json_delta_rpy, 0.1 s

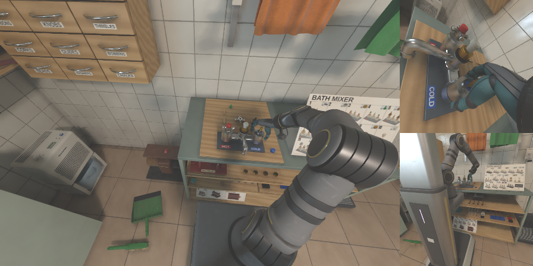R 488 -79 853, 0 0 -100, 68 73 0, 60, tips 13 3 105, 18 76 105, 3 76 105. Base. Camera 16 165 1405, 63 6 -77, 9 -100 0

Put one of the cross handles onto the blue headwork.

{"arm": {"position": {"x": 0.0, "y": 0.0, "z": 7.0}}}
